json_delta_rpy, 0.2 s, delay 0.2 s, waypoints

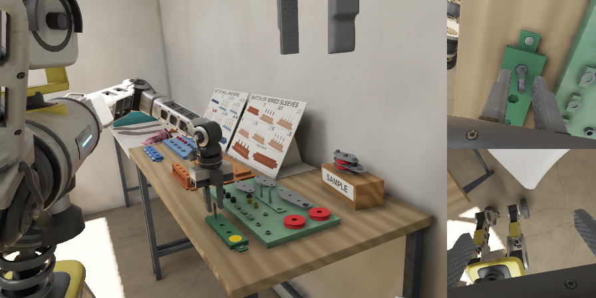R 398 -243 1310, 0 0 -100, 0 -100 0, 110. L 347 304 893, 0 1 -100, 97 26 0, 24. Base. Camera 244 -584 1308, 15 95 -27, 98 -18 -9

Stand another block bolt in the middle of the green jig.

{"right": {"position": {"x": -0.9, "y": -0.7, "z": 0.0}}, "left": {"position": {"x": 0.0, "y": 0.0, "z": 15.0}, "rotation": {"roll": 0.1, "pitch": -0.1, "yaw": 0.3}}, "base": {"forward": -0.3, "left": -0.1, "turn_left": 0.0}}
